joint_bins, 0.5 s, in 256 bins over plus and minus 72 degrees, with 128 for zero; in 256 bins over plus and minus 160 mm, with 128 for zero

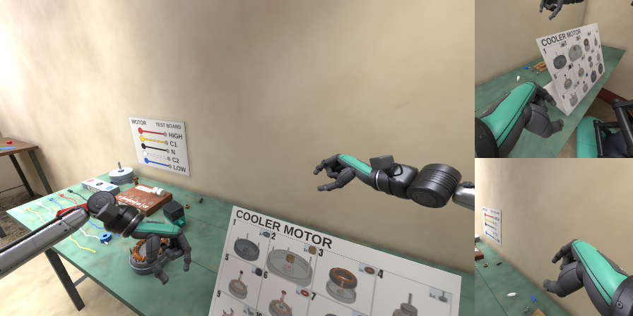R joints 71 90 -63 119 63 -23 61, 550 -290 1128, 49 48 -73, 87 -16 48, 24, tips 15 19 125, 15 74 126, 6 43 74, -10 40 66, -21 39 60. L joints 55 52 -50 101 110 -75 -11, 417 106 977, -50 -29 -81, -51 86 1, 19, tips 15 -23 124, 15 -71 125, 7 -43 74, -10 -41 66, -21 -39 60. Torso joints 274. Base. Camera 137 -9 1367, 92 -9 -37, -9 -100 1

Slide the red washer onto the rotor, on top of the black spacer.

116 126 121 110 172 132 84 65 128 128 128 128 128 128 128 128 128 128 128 128 128 128 128 128 128 128 128 128 128 128 49 128 128 128 128 128 128 128 128 128 128 128 128 128 128 128 128 128 128 128
